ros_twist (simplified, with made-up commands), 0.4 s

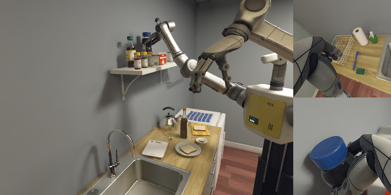R 610 -657 1756, 74 -43 -52, -50 -86 0, 70, tips 11 7 134, 25 92 135, 6 94 135, -11 90 132. L 697 238 1586, 0 0 -100, -100 0 0, 104, tips 9 10 133, 25 -112 135, 6 -113 135, -11 -113 131. Camera 1035 656 1697, -29 -92 -27, -95 31 -4

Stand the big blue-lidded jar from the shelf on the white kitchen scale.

right_twist: {linear: {x: -0.157, y: 0.093, z: 0.048}, angular: {x: 0.00, y: -0.01, z: 0.00}}
right_gripper: {position: 0.055}
right_thumb: {thumb_x: 0.000, thumb_y: 0.000, thumb_z: 0.000}
right_index: {index_x: 0.000, index_y: 0.000, index_z: 0.000}
right_middle: {middle_x: 0.000, middle_y: 0.000, middle_z: 0.000}
right_ring: {ring_x: 0.000, ring_y: 0.000, ring_z: 0.000}
left_twist: {linear: {x: 0.001, y: -0.002, z: 0.000}, angular: {x: 0.00, y: 0.00, z: 0.00}}
left_gripper: {position: 0.104}
left_thumb: {thumb_x: 0.000, thumb_y: 0.000, thumb_z: 0.000}
left_index: {index_x: 0.000, index_y: 0.000, index_z: 0.000}
left_middle: {middle_x: 0.000, middle_y: 0.000, middle_z: 0.000}
left_ring: {ring_x: 0.000, ring_y: 0.000, ring_z: 0.000}
